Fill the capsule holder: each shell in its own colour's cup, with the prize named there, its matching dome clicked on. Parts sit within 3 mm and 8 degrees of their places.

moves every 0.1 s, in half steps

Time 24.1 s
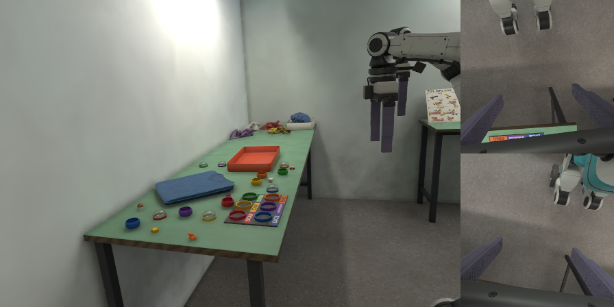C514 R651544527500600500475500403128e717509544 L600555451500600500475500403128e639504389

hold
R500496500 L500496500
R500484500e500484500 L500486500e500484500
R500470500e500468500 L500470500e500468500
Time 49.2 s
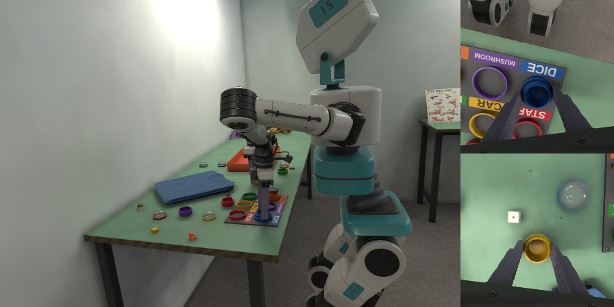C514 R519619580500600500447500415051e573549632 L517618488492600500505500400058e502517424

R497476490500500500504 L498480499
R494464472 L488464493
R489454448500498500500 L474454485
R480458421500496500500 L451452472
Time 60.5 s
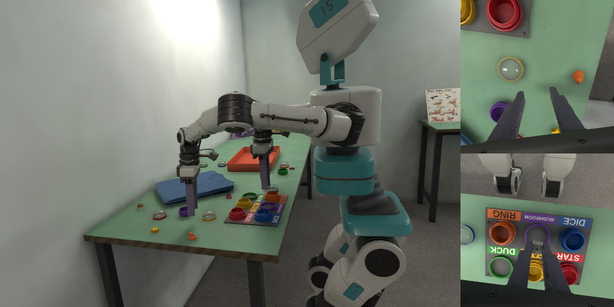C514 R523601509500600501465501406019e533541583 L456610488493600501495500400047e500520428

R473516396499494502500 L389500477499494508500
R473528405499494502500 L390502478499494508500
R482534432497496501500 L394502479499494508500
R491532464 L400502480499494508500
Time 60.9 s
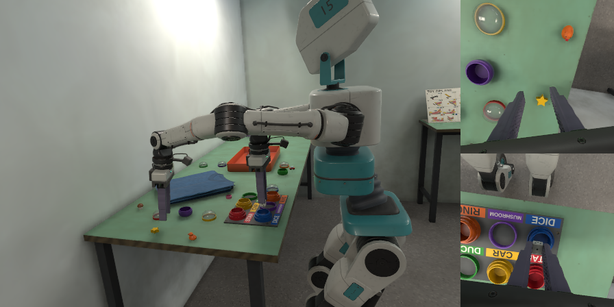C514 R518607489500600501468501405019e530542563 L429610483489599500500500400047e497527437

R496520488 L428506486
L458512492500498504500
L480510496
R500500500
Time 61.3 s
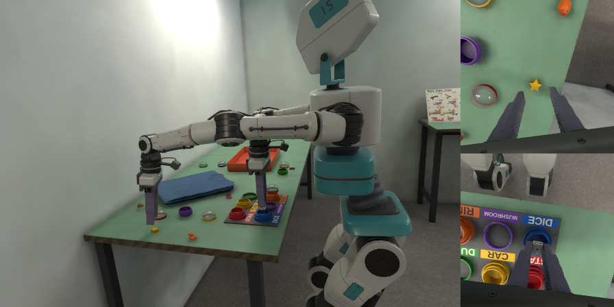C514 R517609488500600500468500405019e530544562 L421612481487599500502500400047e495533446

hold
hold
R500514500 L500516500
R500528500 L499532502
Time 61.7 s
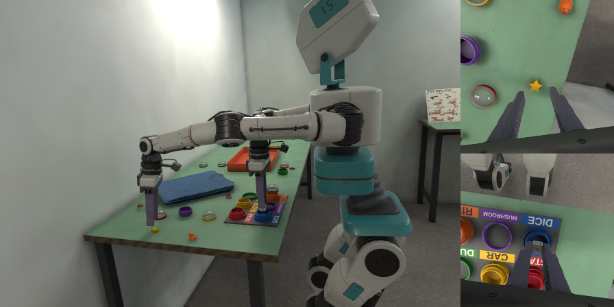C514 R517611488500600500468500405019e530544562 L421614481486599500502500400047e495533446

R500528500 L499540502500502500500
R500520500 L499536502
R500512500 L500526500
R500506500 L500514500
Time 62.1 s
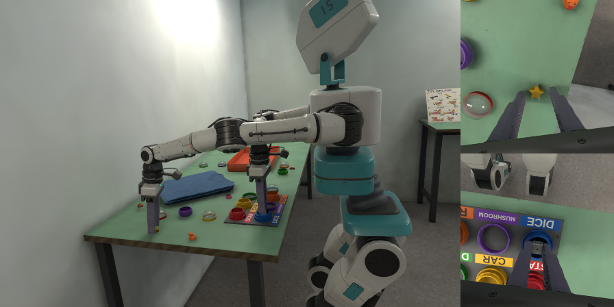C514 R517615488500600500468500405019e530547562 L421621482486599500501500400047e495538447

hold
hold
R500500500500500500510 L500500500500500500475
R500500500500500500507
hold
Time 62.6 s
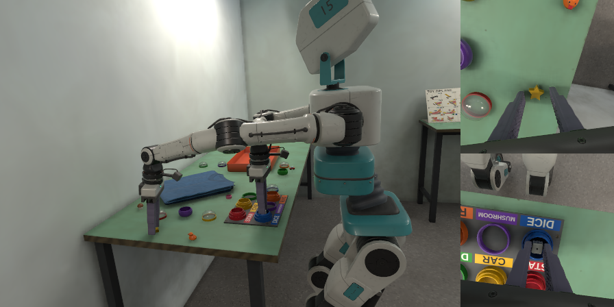C514 R517615488500600500468500405029e530547562 L421621482486599500501500400035e495538447

hold
hold
hold
R500498500 L500496500
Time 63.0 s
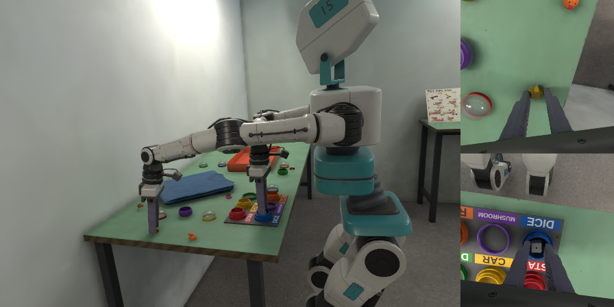C514 R517615488500600500468500405026e530547562 L421621482486599500501500400027e495538447

R500492500 L500484500
R500486500500500500524 L500466500
R500482500 L500440500
R500482500 L500422500
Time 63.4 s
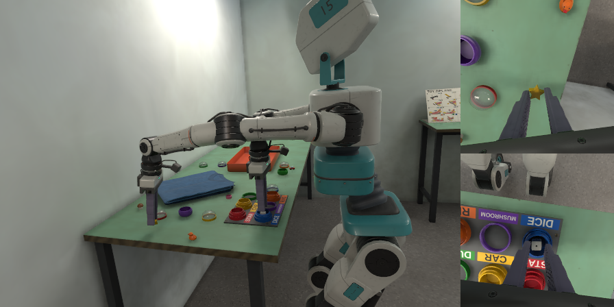C514 R517612488500600500468500405026e530545562 L421611482486599500501500400027e495534446

R500488500 L502432501
L502456501
L500480500
hold
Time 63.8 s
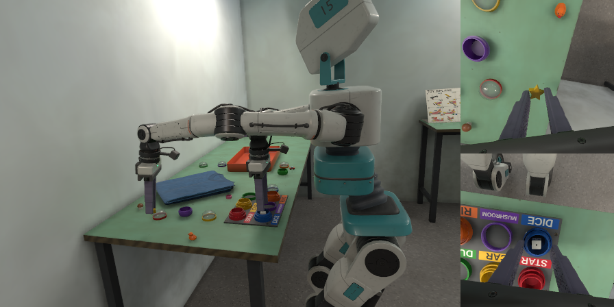C514 R517611488500600500468500405050e530545562 L421603482486599500501500400027e496529445

hold
hold
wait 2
R500510500500500500460
R499518502501500498460
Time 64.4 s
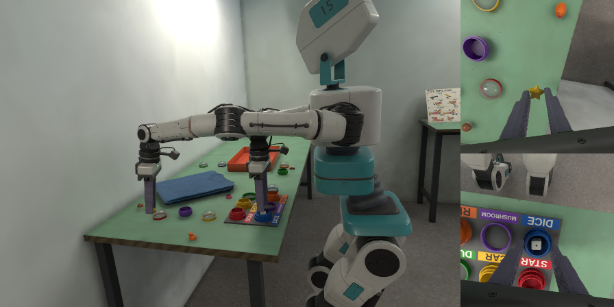C514 R517611488500600500468500405050e530545562 L421603482486599500501500400027e496529445

R499514502501500498460
hold
hold
R500500500499500502473
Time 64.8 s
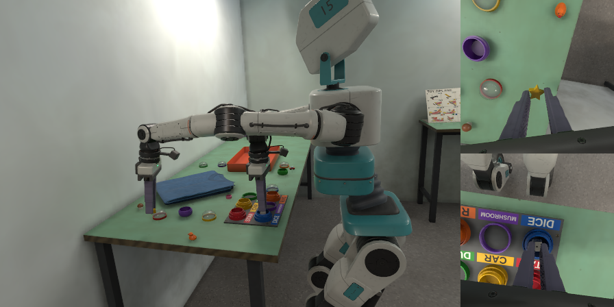C514 R517613488501600500468500405010e530546562 L421603482486599500501500400027e496529445

hold
R500500500500500500500
hold
R500502500
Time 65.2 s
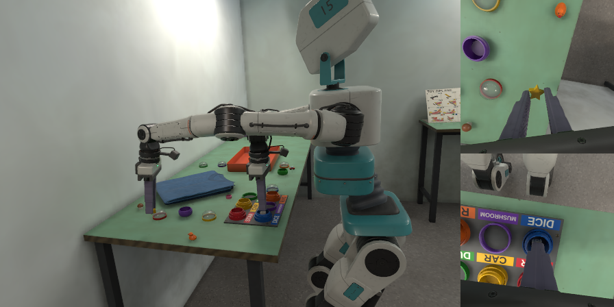C514 R517613488500600500468500405000e530546562 L421603482486599500501500400027e496529445

R500506500
R500512500
R498512499
R500510500
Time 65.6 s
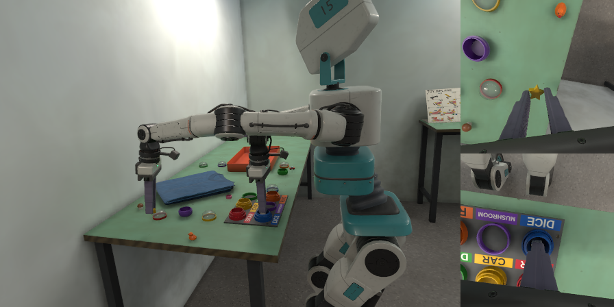C514 R517615488500600500468500405000e530547562 L421603482486599500501500400027e496529445

hold
hold
R500502500500508500500
R501502498500514500500
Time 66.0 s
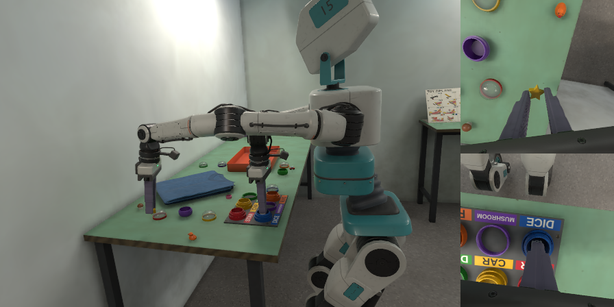C514 R517616488500600500465500406000e531547562 L421603482486599500501500400027e496529445

R501502498500516500500
R501502496500516500500
R501502498500512500500
R501500498
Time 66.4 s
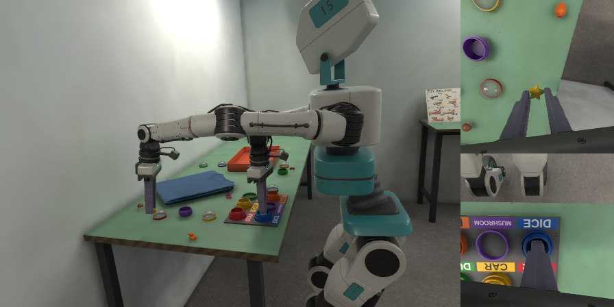C514 R517616488500600500456500410000e531547562 L421603482486599500501500400027e496529445

R500490500
R500478500500500500540
R500474500500500500540
R499480502500500500540
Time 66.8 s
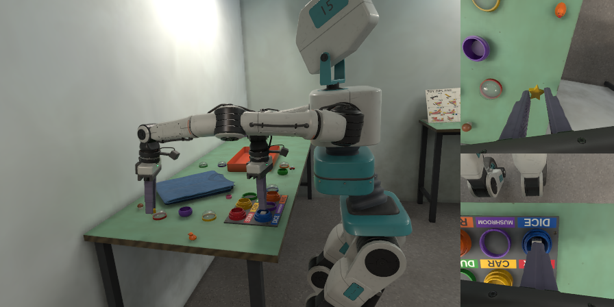C514 R517612488500600500456500410008e530546562 L421603482486599500501500400027e496529445

R499490502500500500540
R500496500500500500531
R500500500
hold
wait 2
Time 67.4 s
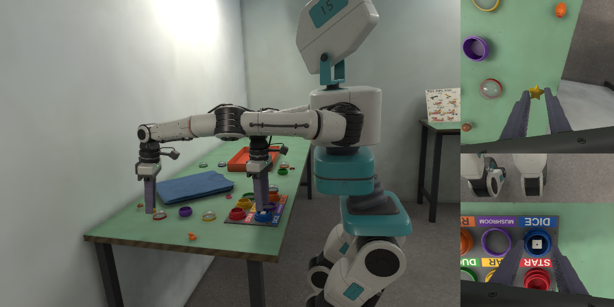C514 R517611488500600500456500410049e530545562 L421603482486599500501500400027e496529445

R501496509500498500500 L514500503
R504492521500494500500 L532500506e506474468
R510494545500490500500 L558500512
R516498567500486500500 L583500518
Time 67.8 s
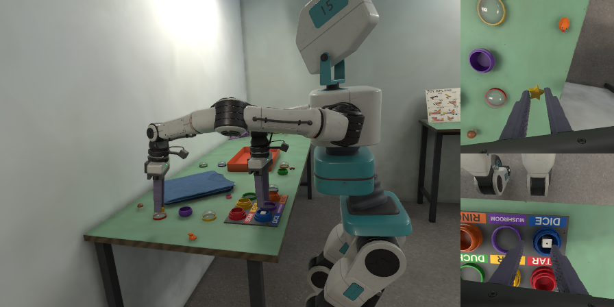C514 R519610495500600500461500408049e530544568 L430603484485599500501500400027e497524439

R520500590500480500500 L600500520
R524500602501476498524 L607500523
R523500608501476498500 L611500525
R523500608503476499500 L611500525499502497500
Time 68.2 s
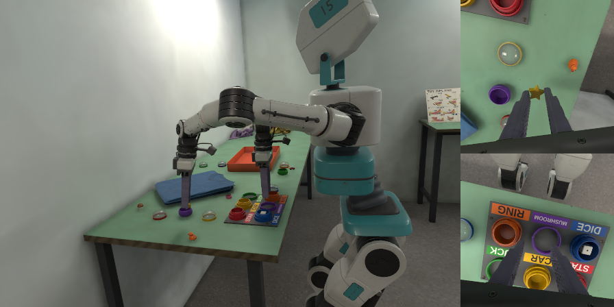C514 R525610517500600499477499403052e535544589 L454603488485599500501500400027e501517427

R525500609503476499500 L611500525
R525500609503476499500 L609502524e512476487
R525500609501476498500 L609504524e510474497
R524502607501478498500 L609508524501502498500
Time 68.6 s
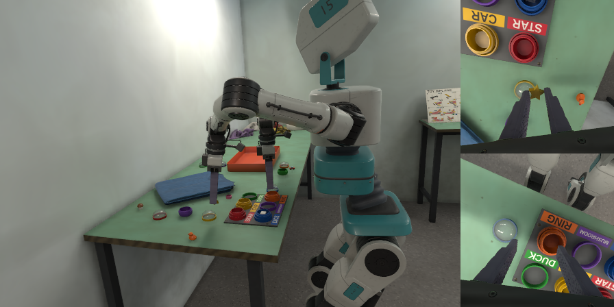C514 R531610541500600499495499400073e547543611 L477603492485599500500500400027e504512424

R520502594503480499500 L599520522
R516504578502482501500 L583530518
R510510551502488501500 L555534513
R506514528 L527528507
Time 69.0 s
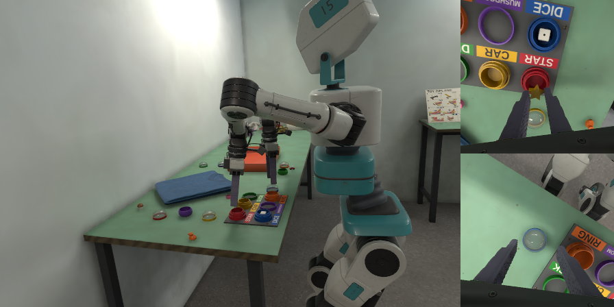C514 R535611555499600500506500400073e561543625 L493609496486599500500500400027e503512426

R502510512501498498500 L510516502
L502506501
hold
hold
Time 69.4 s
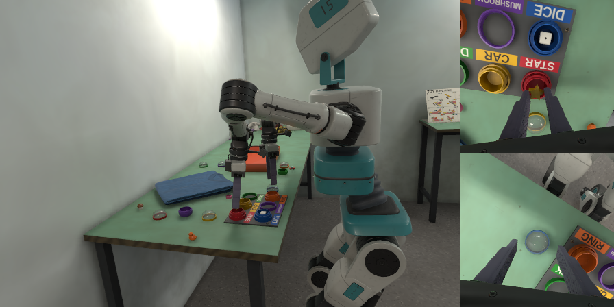C514 R535612556500600500507500400073e562544626 L494611496486599500500500400027e502513427

R500516500 L500508500
R500532500 L500516500
R500538500 L500516500
R500536500 L498512499
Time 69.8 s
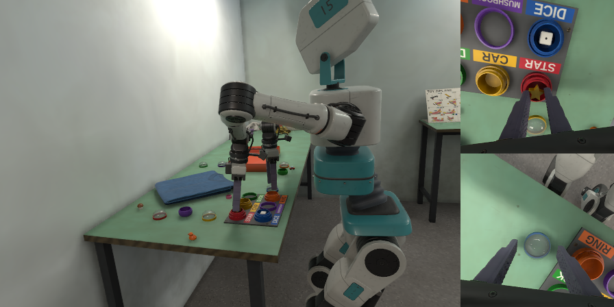C514 R535619556500600500507500400073e562547626 L494614496486599500500500400027e502514428

R500526500
R500514500 L500502500
hold
R500502500
R500500500500500500470 L500500500500500500510
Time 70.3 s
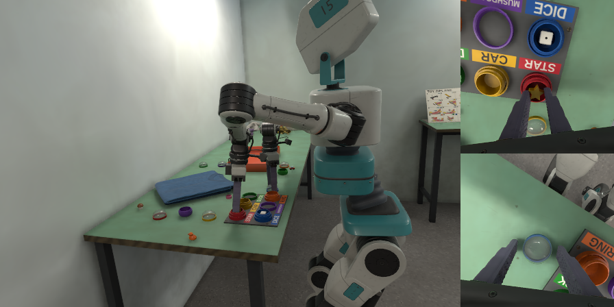C514 R535622556500600500507500400073e563549626 L494614496486599500500500400027e502515428

R500500500 L500500500500500500506
hold
hold
hold
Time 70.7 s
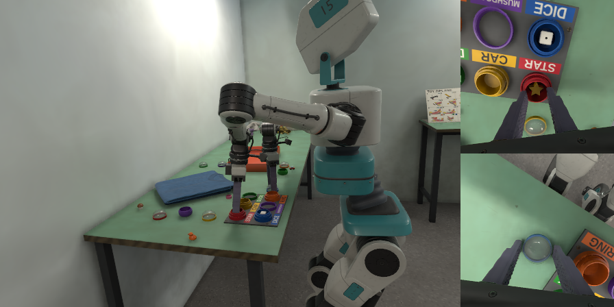C514 R535622556500600500507500400053e563549626 L494614496486599500500500400033e502515428

hold
hold
hold
R500498500
R500484500500500500490 L500494500
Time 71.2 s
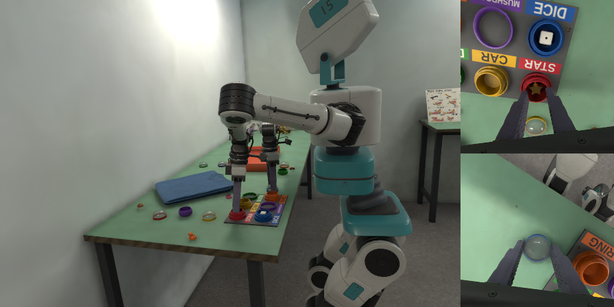C514 R535621556500600500507500400051e562549626 L494614496486599500500500400033e502515428

R500466500 L500486500500500500517
R500440500 L500482500
R500424500 L500482500
R500434500 L500488500e504488501
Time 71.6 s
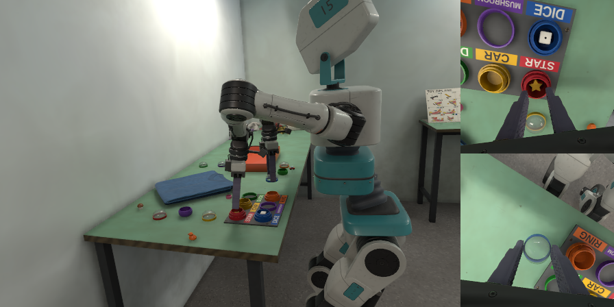C514 R535608556500600500507500400051e562543626 L493610496486599500500500400038e502513427

R500456500
R500478500 L500500500
hold
hold
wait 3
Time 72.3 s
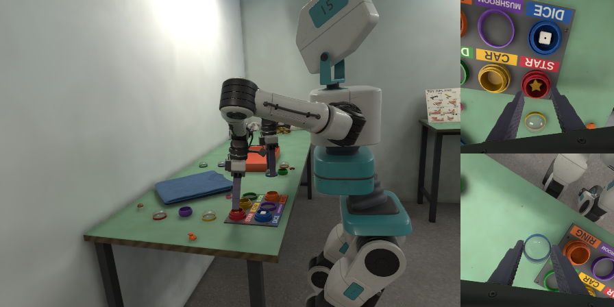C514 R535604556500600500507500400051e562540626 L494610495486599500500500400050e503512427

L504512501500500485460
L507522503500500472460
L506516502500500478460
L504506501501500492460
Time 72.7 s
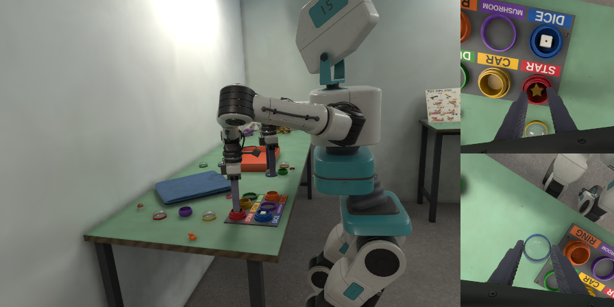C514 R535604556500600500507500400051e562540626 L494613496499600500500500400025e501516427

L502500501501500498475
hold
hold
hold
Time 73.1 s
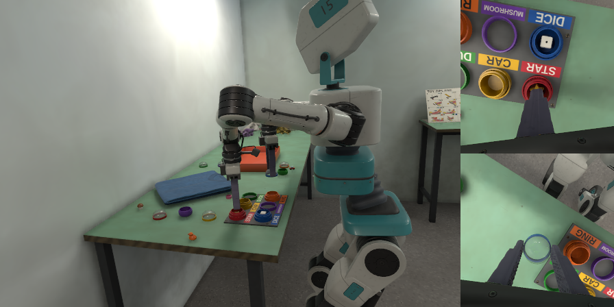C514 R535604556500600500507500400051e562540626 L495613496500600500500500400000e501516427

hold
L500502500
L500514500
L500524500
L500522500
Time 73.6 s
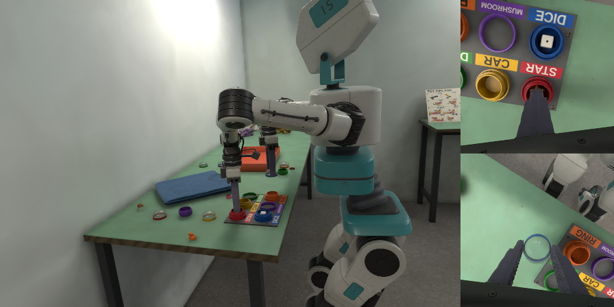C514 R535604556500600500507500400051e562540626 L495617496500600500500500400000e501518428

L500514500
L500506500
L500502500500502500500
L501502498500512500500
